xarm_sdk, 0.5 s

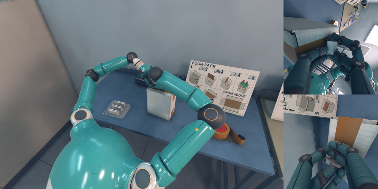R 562 17 1080, 64 19 -74, -68 -30 -67, 0, tips 0 -9 144, 12 2 145, -12 -3 142. L 529 45 1095, -1 -86 -50, 18 -50 85, 13, tips 0 16 146, 12 -14 146, -12 -14 146. Base. Camera -61 -374 1624, 56 53 -64, 65 -76 -5
right.set_servo_cartesian([561.8, 17.1, 1079.8, -138.1, -3.6, -69.4])
right.set_gripper_position(0)
right.move_thumb(0.0, -9.3, 144.2)
right.move_index(11.5, 2.4, 145.5)
right.move_middle(-11.5, -3.3, 142.0)
left.set_servo_cartesian([528.9, 44.8, 1095.3, 120.6, 9.3, 4.7])
left.set_gripper_position(85)
left.move_thumb(0.0, 15.8, 145.9)
left.move_index(11.5, -13.5, 146.1)
left.move_middle(-11.5, -14.2, 146.3)
base.move(0.0, 0.0, 0.0)

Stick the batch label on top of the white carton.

right.set_servo_cartesian([562.5, 18.6, 1071.7, -138.1, -4.1, -69.4])
right.move_thumb(0.0, -7.9, 143.8)
right.move_index(11.5, 2.3, 145.5)
right.move_middle(-11.5, 6.5, 145.5)
left.set_servo_cartesian([526.6, 60.3, 1097.3, 120.2, 9.5, 4.6])
left.set_gripper_position(44)
left.move_thumb(0.0, 15.3, 145.4)
left.move_index(11.5, -2.2, 141.0)
left.move_middle(-11.5, -14.6, 146.7)
base.move(0.0, 0.1, 0.0)
